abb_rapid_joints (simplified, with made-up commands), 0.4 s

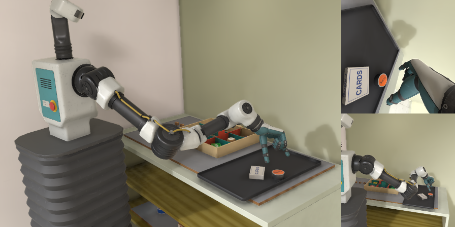R joints 11 54 83 19 -65 7, 443 -667 105, -14 -47 -87, 96 -29 0, 62, tips 15 -6 125, 15 99 126, 6 43 74, -10 40 66, -22 39 60. Torso joints 428. Base. Camera -748 -1301 689, 68 68 -29, 69 -72 -6
MoveAbsJ [11.1,53.8,82.8,19.2,-64.5,7.1], v10, fine, tool0;
g_MoveTo 61.9;
Set_thumb [14.7,-5.8,124.8];
Set_index [15.3,98.9,125.6];
Set_middle [6.5,43.3,73.8];
Set_ring [-10.0,40.0,66.0];
Set_little [-21.5,38.8,59.8];
Set_torso [428.5];
Set_base [0.0,0.0,0.0];

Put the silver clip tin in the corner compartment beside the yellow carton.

MoveAbsJ [11.5,50.1,78.4,16.0,-60.4,6.0], v80, fine, tool0;
g_MoveTo 45.1;
Set_thumb [14.8,5.4,124.2];
Set_index [15.1,86.1,124.9];
Set_middle [6.5,43.7,73.7];
Set_ring [-10.0,40.1,66.0];
Set_little [-21.4,38.8,59.7];
Set_base [-0.1,0.0,0.0];
